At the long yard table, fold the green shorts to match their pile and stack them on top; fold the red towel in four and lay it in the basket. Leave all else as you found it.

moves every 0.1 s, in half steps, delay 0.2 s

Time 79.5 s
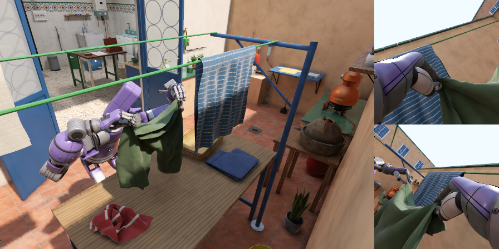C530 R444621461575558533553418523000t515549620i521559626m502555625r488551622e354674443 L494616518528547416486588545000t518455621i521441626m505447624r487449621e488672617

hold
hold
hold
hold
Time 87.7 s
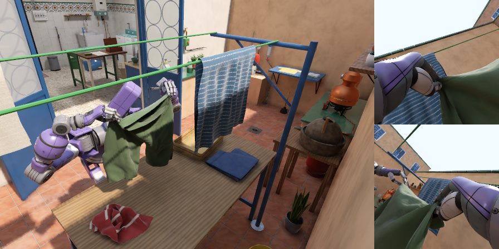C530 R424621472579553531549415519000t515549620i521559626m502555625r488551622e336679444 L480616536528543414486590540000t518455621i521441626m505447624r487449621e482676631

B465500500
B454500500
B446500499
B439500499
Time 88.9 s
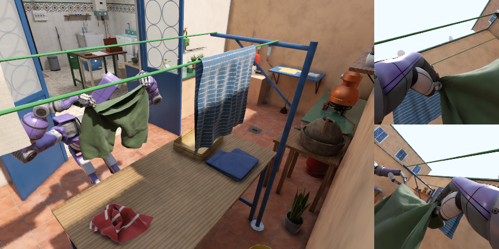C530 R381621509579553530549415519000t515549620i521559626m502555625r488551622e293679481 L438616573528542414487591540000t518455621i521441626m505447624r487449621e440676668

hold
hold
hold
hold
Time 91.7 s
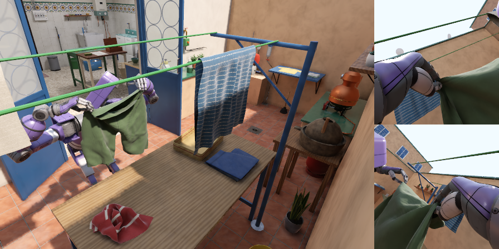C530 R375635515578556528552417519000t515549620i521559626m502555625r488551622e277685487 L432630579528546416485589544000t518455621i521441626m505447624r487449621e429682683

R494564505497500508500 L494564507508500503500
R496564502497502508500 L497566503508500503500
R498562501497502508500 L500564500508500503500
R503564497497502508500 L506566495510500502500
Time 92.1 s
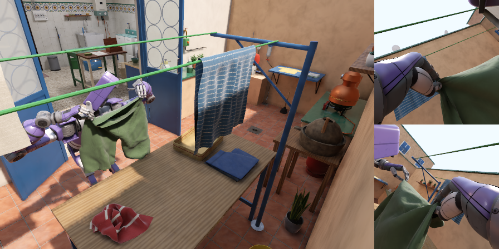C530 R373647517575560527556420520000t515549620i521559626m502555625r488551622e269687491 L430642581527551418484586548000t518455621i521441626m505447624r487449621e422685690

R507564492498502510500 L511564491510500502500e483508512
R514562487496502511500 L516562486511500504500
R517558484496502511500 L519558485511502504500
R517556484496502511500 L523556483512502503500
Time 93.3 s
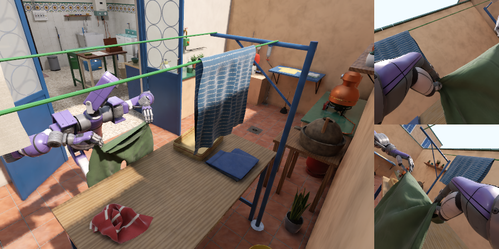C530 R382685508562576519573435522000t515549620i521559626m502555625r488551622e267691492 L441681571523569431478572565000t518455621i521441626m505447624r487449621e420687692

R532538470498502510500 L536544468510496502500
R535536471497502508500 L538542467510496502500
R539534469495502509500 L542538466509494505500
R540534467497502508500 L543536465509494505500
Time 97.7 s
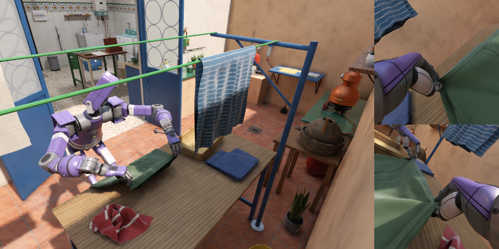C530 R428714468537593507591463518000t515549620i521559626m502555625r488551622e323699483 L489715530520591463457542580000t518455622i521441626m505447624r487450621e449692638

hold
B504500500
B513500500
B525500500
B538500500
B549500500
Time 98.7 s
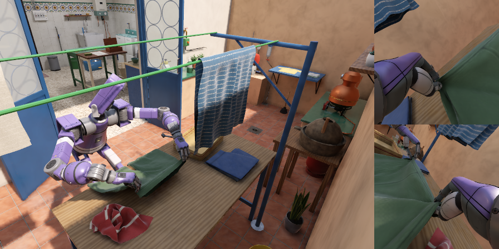C530 R443714454537593507591463518000t515549620i521559626m502555625r488551622e338700469 L505714516520591463457542580000t518455622i521441626m505447624r487450621e465692624

B563500500
B558500500
B549500500
B540500500
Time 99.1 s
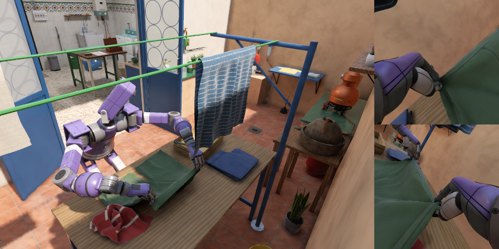C530 R467715433537593507591463518000t515549620i521559626m502555625r488551622e364699446 L529715494520591463457542580000t518455622i521441626m505447624r487450621e490692601

B530500500
B519500500
hold
hold
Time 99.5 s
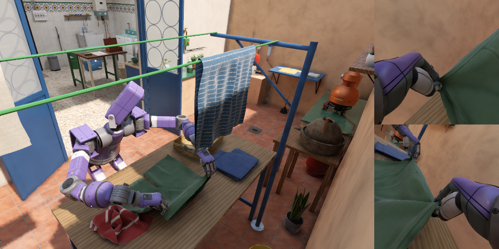C530 R479715423537593507591463518000t515549620i521559626m502555625r488551622e373699438 L540715484520591463457542580000t518455622i521441626m505447624r487450621e500692593

hold
hold
hold
hold
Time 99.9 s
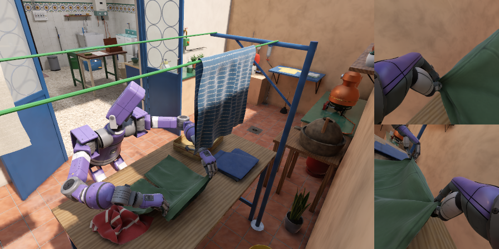C530 R479714423537593507591463518000t515549620i521559626m502555625r488551622e374699437 L541714484520591463457542580000t518455622i521441626m505447624r487450621e501692592

hold
hold
R500500500 L500500500
hold
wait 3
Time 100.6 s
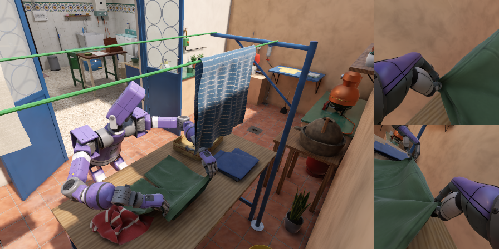C530 R480714422537593507591463518000t515549620i521559626m502555625r488551622e374700437 L541715483520591463457542580000t518455622i521441626m505447624r487450621e501692592

hold
R501502497 L502504499
R505506496 L505508496503498501500
R508514494499500503500 L508518494505496502500
R510520493498500505500 L512524492506494504500
R513526490499500507500 L511532491507494506500
R515530489499500507500 L512538488509494505500
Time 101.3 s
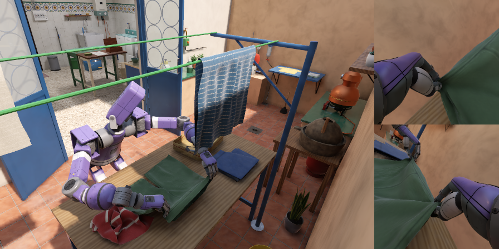C530 R481716422536593507591463518000t515549620i521559626m502555625r488551622e376700437 L542717483520591465456541580000t518455622i521441626m505447624r487450621e501692591

R513536490499500507500 L513542490509492505500
R510536493498500505500 L509540491509492505500
R506538495498500505500 L507542492509494505500
R505538496499500507500 L506540495509496505500
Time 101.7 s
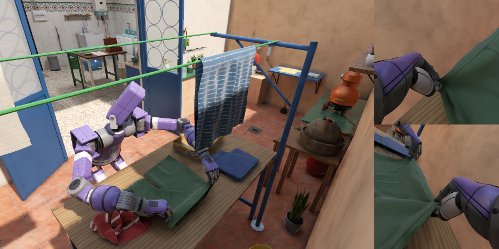C530 R483722420531595507593468519000t515549620i521559626m502555625r488551622e381701439 L544724481518594471451534580000t518455622i521441626m505447624r487450621e501694585

R503540497499502507500 L503542497509496505500
R504540498498502505500 L501542497509494505500
R502536499498500505500 L502536499507496506500e500500485
R502532499498500505500 L502530499506498504500e499500487
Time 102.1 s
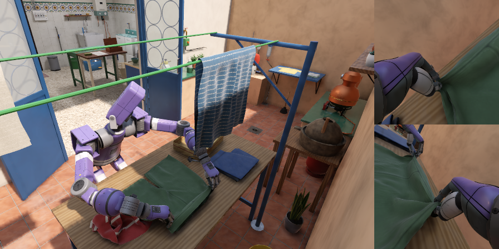C530 R484731419527596506594472519000t515549620i521559626m502555625r488551622e384703440 L545734480515596478446527580000t518455621i521441626m505447624r487450621e501697581

R500522500 L502520499505498502500
R500514500 L500516500
R499508498501500502500
R500502500
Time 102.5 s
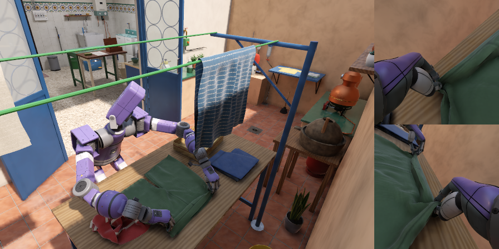C530 R485738419524597505595475519000t515549620i521559626m502555625r488551622e385706441 L546741479512598483444521580000t518455621i521441626m505447624r487450621e500698578

hold
L500500500
hold
hold
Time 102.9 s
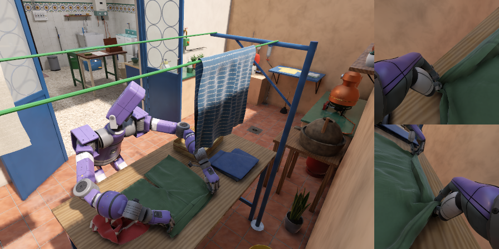C530 R485739419524597505595476519000t515549620i521559626m502555625r488550622e385705441 L546741479512598483444521580000t518455621i521441626m505447624r487450621e500698578

Rt505526484i498474488m503489494 Lt503470482m499509496r500499500
Rt503515492i499482492m502495496r499505500 Lt501481491i499517493m499503498r500495501
Rt501493501i499497497m502505499r500508500 Lt499503500i500502498m499493501r500491500
Rt499479504i498507499m501511500r500512500 Lt498517503i501493500m500487502r500488500
Rt500476505i499508500m501511501r501508499 Lt498521503i501492499m500486501
R500500500t500480504i500509501m500508501r500509500 Lt498520503i501491500r500491500
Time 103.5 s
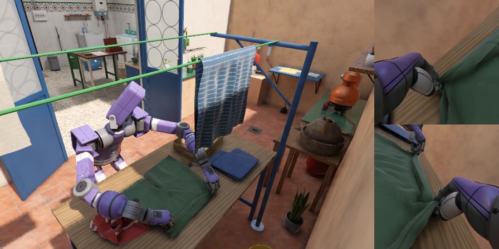C530 R485739419523597505595476519000t515549620i522559626m503557625r487554622e385705441 L546741479512598483444521580000t517454621i520441626m504446624r487446622e500698578

Rt500493501i500503500m500503500 Li500496500m500497500
Rt500499500m499500500 Lt499506500i500499500
Rt500502500m500499500 Li500501500
Lt499501500
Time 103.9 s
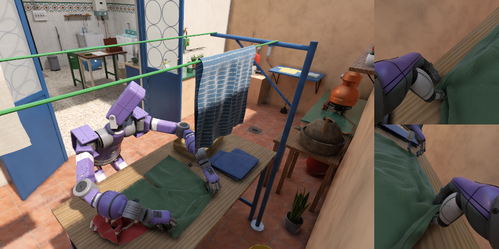C530 R485739418523597505595476519028t515525625i521567625m504568625r488566622e385705441 L546741479512598483444521580029t515476625i521432625m504432625r487434621e500698578

hold
Lt500499500
Lt500499500
Lt500498500
Lt500498500
Lt500498500
hold
Lt500499500
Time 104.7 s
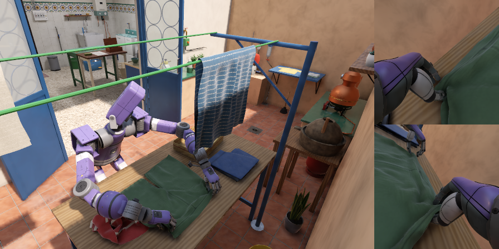C530 R485739419523597505595476519025t515527625i521567625m504567625r488567622e385705441 L546741479512598483444521580026t515474624i521433625m504433625r487433621e500698578

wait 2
R500494500t500499500i500501501m500501500r500501500 L501494502t500501500i500499500r500499500
R500484500t500497500i500503501m500503500r500503500 L501486502t500503500i500497500m500497500r500496500
R499468498i500503500r500504500 L500472504
R497456497r500502500 L501460506t500503500
R493444499t500496500i500504500m500504500r500504500e494468492 L497450508t500504500i500497500m500496500r500497500
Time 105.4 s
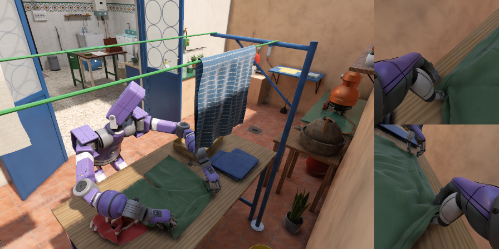C530 R485736419523597505595476519028t515525625i521569626m504569625r488569622e385705441 L546739480512598483444521580029t515475624i521431625m504431625r487431621e500698578

R488440499t500498500i500502500m500502500r500502500 L492444510t500503500m500498500r500498500
R476440500500502500500t500496500i500504500m500504500r500504500 L482444515498502501500t500504500i500496500m500496500r500496500
R464448503t500498500i500502500m500501500r500502500 L473450519497504499500t500502500m500498500r500498500
R453454504500504500500t500496500i500503500m500503500r500503500 L464454523497506497500t500503500i500497500m500497500r500497500
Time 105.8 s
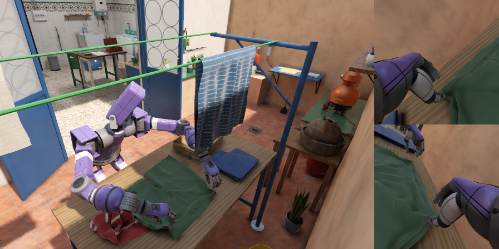C530 R483724418523597505595476519035t515522625i521572625m504572625r487572622e384699439 L544728482512598483444521580036t515479624i521428625m504428625r487427621e501694580

R450460505500504500500t500498500 L461460524497506499500e500480539
R451468507500504500500t500497500i500503500m500503500r500503500 L463468521497506499500t500503500i500498500m500498500r500498500
R455476507500504500500i500502500 L467474519497506499500m500498500r500498500
R467486504 L475482513497504499500
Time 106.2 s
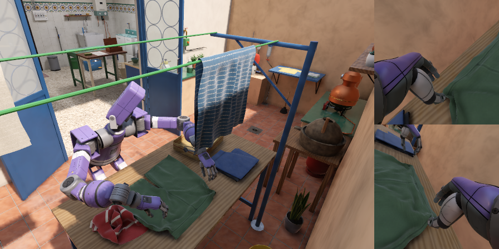C530 R471714419524597503596476516042t515519625i521575625m504575625r487576622e372696436 L536718487513597480448524582042t515482624i521424625m504424625r487424622e501689589

R481492502 L484490509
R492496501 L493498503
hold
R500500500
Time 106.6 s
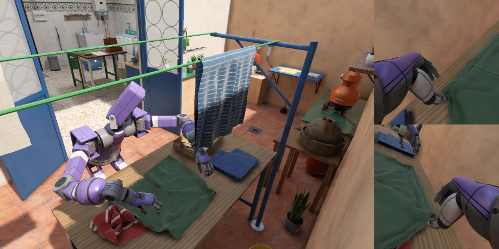C530 R467712420524597503596476515044t515517625i521577625m504577625r487577622e367695435 L532715489514597478449526582045t515483624i521424625m504423625r487423621e501689593

R500500500500502500500
R500500500
hold
B499500499
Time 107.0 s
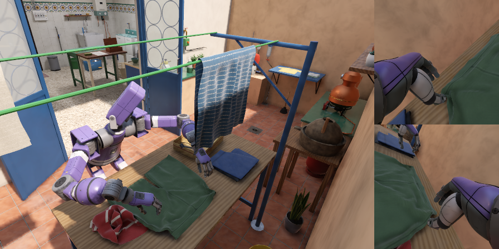C530 R466712420524597503596476514044t515517625i521577625m504577625r487577622e367695435 L532716489513597478449526582045t515483624i521424625m504423625r487422621e501689593

B499502493
B499505481
B498509466
B498513452
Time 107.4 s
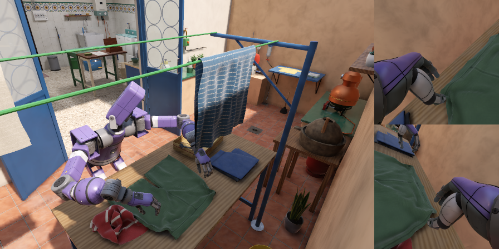C530 R464712419524597503596476513044t515517625i521577625m504577625r487577622e365695436 L531715487513597478451526583045t515483624i521424625m504423625r487422621e501689592

B497516442
B497517435
B497519429
B497520425
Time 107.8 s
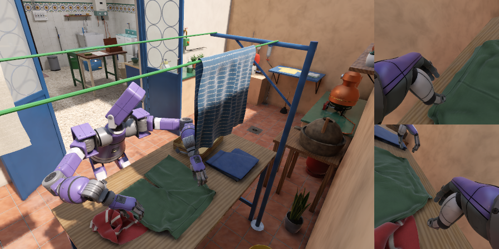C530 R445712412524597499597476498044t515517625i521577625m504577625r487577622e351695442 L521716470510597476463526589045t515483624i521424625m504423625r487422621e506689579

B496520426
B496519429
B497517436
L500500500 B498514445
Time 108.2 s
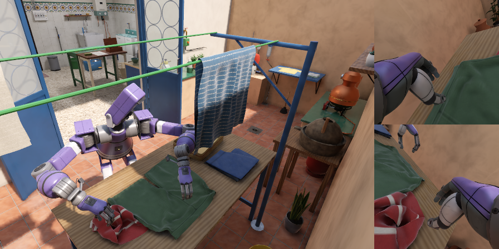C530 R411712407523597493594476474044t515517625i521577625m504577625r487577622e325695461 L498716444503597475487525596045t515483624i521424625m504423625r487422621e511689551

B498511457
B498508469
B499505482
hold
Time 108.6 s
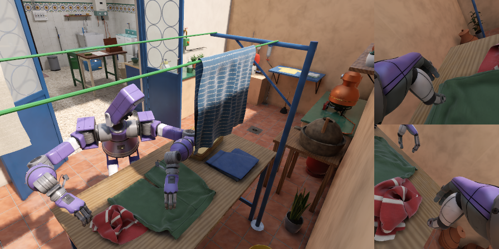C530 R393712408522597490589476462044t515517625i521577625m504577625r487577622e316695471 L485716433500597475499525597045t515483624i521424625m504423625r487422621e511689539

hold
hold
hold
R500500500
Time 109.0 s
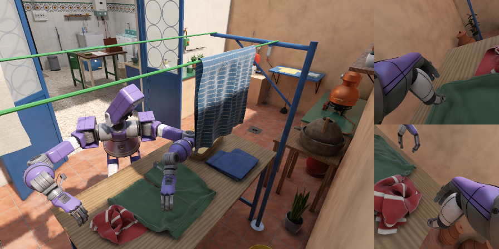C530 R390712408522597490589476461044t515517625i521577625m504577625r487577622e313695474 L482716431500597474501526597045t515483624i521424625m504423625r487422621e511689536

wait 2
R501502506500496500500 L501502497
R504504514501492502500 L502502495502500499500
R507506525500486504500 L502504490504502500500
R510510537499478507500 L504506485506502499500
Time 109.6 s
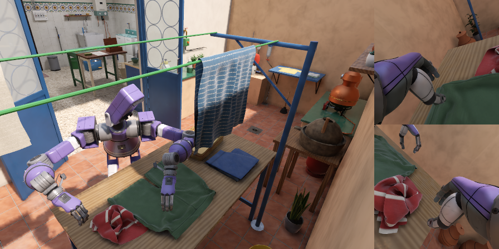C530 R390712409522597490589476462044t515517625i521577625m504577625r487577622e313695474 L483716431500597475501525597045t515483624i521424625m504423625r487422621e511689536

R511512548499472507500 L510510482506502499500
R513514553501468508500 L509512481509502500500
R515514557501466508500 L510512478509502500500
R514514555500468509500 L507510477508502499500
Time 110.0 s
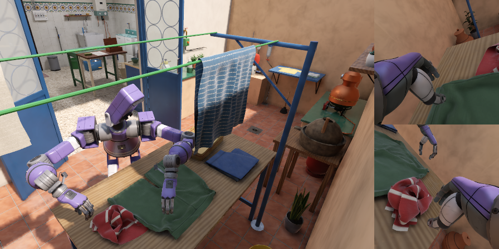C530 R392714418518598493596480479044t515517625i521577625m504577625r487577622e313696475 L484718428499598479503521598045t515483624i521424625m504423625r487422621e509689532

R515514557500468509500 L508512479508502499500
R515514557501466508500 L508512479508502499500
R515514557501466508500e507500497 L510512478508504499500
R517514556500468509500e507498497 L510510478508504499500
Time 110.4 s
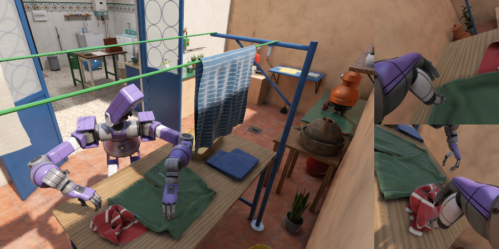C530 R395717430513599497599487502044t515517625i521577625m504577625r487577622e314698474 L485720424500599486504514599045t515483624i521424625m504423625r487422621e506689527

R514514555500468509500e511500495 L508510479508502499500
R514514555501468508500 L508510479509502500500
R515514557501466508500 L508512479509502500500
R517516556500466509500 L508512479506502499500
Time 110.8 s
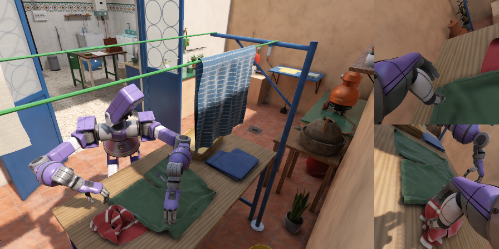C530 R398720442507600499596493527044t515517625i521577625m504577625r487577622e315698473 L487723419500600493507507599045t515483624i521424625m504423625r487422621e501688520

R514514551499472507500 L507510481506502499500
R511510543501476506500 L506508484506502499500
R508506532502482504500 L503504488
R504504518502488504500 L503504492502500499500
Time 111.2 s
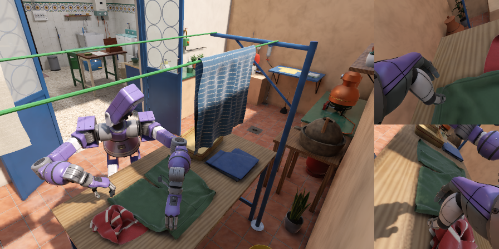C530 R401724454502600499588499548044t515517625i521577625m504577625r487577622e319699472 L489725415499600498509502600045t515483624i521424625m504423625r487422621e495688514

R501502508
hold
R500500500
hold
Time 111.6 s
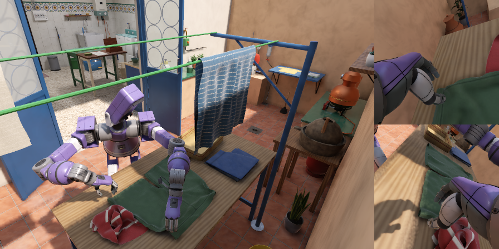C530 R401724457500600500584500554044t515517625i521577625m504577625r487577622e321700471 L489726414500600500509500600045t515483624i521424625m504423625r487422621e491688511

hold
R502504499500498500500 L501502497500502500500
R503508501500496500500i500499500r500499500 L503506497500504500500t500499500m500501500r500501500
R503516503500492500500 L506514493500506500500
R505524502499490498500t500502500 L507520492502510499500r500502500
R505530502499488498500t500501500m500499500 L508528490502512499500i500501500m500501500r500501500
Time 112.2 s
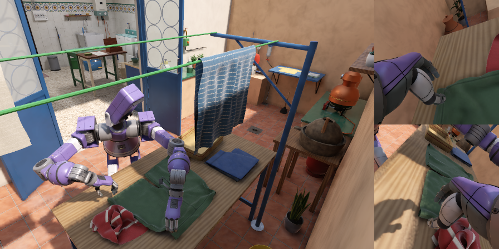C530 R402725458500600500583500556044t515517625i521576625m504577625r487577622e322700471 L490726413500600500511500599044t515483624i521424625m504423625r487423621e491688511

R505534502500488500500r500499500 L508530490500510500500t500499500i500502500m500502500r500501500
R503536503500490500500t500505499i500497499m500498499e506510499 L507532492499508498500t501496500m500501500r500501500
R503536503500492500500t500501500i500499500m500499500r500499500 L504532494499506498500t500499500m500501500
R503534501t500505500i500498500m500499500 L503532497500504500500
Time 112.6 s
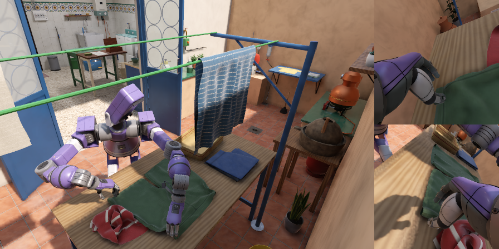C530 R403732458500600500578500563042t515518625i521576625m504576625r487576622e323703471 L492732411500600500518500598042t515482624i521425625m504425625r487424622e486690507

R502534499500498500500t500498500i500500501 L501534497t500501500
R500532500 L502532499
R500526500 L500528500
R498518501t500499500 L500518500
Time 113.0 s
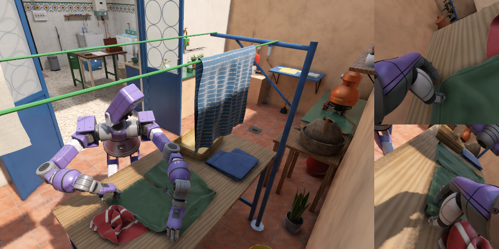C530 R403740458500600500576500565039t515520624i521574626m504575625r487575622e324707472 L492740411500600501521499598040t515481624i521426625m504425625r487425622e484694505

R500512500 L500512500
hold
hold
Ri500501499
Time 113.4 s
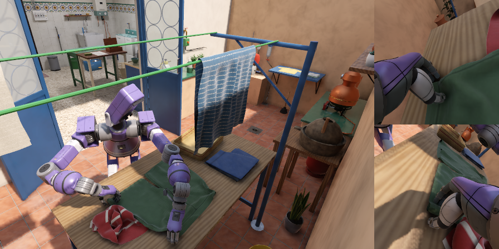C530 R403743458500600500576500565040t515519624i521574626m504575625r487575622e323708472 L492743411500600501521499598040t515481624i521426625m504425625r487425622e484696505

hold
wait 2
R500502500 L500502500
R500504500 L500506500
R500506500 L500508500
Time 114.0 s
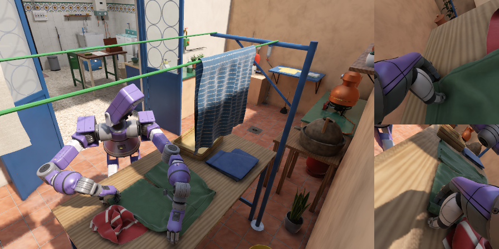C530 R403743458500600500576500565040t515519624i521575625m504575625r487575622e323708472 L492743411500600500521499598040t515481624i521426625m504425625r487425622e484696505

R499506498t500503500i500498500m500497500r500496500 Lt500497500i500503500m500503500r500503500
R499506498t501504500i500499500m500499500r500495500 Lt501495500i500502500m500501500r500506500
Rt501516497i500493499m500496499r500495500 Lt502484497i500508499m500504499
Rt500501500i500497500m500498500r500499500 Lt501497500i500501500m500501500r500503500
